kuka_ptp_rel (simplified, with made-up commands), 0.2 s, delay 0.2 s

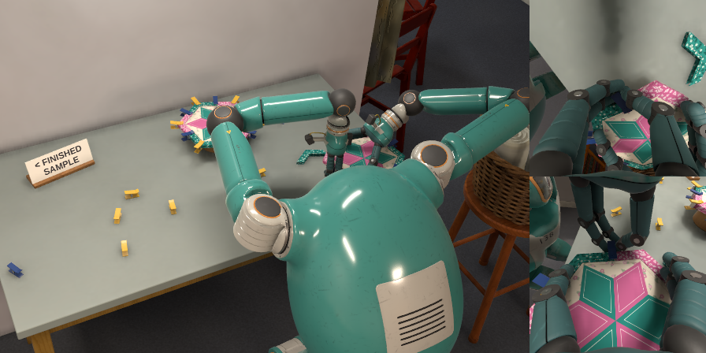R joints 134 115 -113 138 149 -45 7, 340 -162 885, -4 82 -57, 99 11 8, 125, tips 0 -72 145, 12 70 147, -12 70 147. L joints 126 23 -66 107 98 -98 -92, 328 -103 872, 0 0 -100, 91 -42 0, 0, tips 0 9 145, 12 1 143, -12 -8 147. Torso joints 324. Base. Camera -889 784 2182, 65 -36 -67, -45 -89 5

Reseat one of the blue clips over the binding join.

R: PTP_REL {A1 0.91, A2 0.98, A3 1.86, A4 0.30, A5 0.04, A6 -1.66, A7 2.26}
R: GRIP(114.3)
R: SET_thumb({thumb_x 0.0, thumb_y 1.0, thumb_z -0.9})
L: PTP_REL {A1 -0.04, A2 0.24, A3 0.08, A4 0.20, A5 0.04, A6 -0.05, A7 -0.04}
